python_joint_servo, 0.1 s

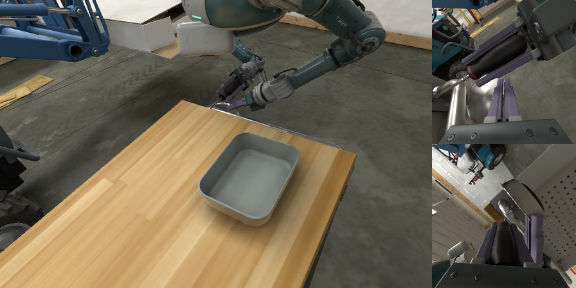R joints -20 25 -100 73 -117 -94 81, 58 -44 901, 92 39 0, -29 67 -69, 30. L joints -57 16 -30 114 -125 23 -116, 34 -38 844, 31 -76 -57, -93 -12 -35, 4. Torso joints 638. Camera 419 609 1395, -30 -66 -69, -84 53 -14
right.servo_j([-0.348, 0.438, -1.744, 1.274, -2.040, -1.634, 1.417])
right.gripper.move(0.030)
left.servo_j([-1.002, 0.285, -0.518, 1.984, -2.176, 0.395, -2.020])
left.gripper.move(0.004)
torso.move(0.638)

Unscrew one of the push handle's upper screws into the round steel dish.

right.servo_j([-0.313, 0.445, -1.801, 1.298, -1.995, -1.650, 1.901])
right.gripper.move(0.000)
left.servo_j([-1.002, 0.289, -0.521, 1.984, -2.172, 0.389, -2.025])
left.gripper.move(0.000)
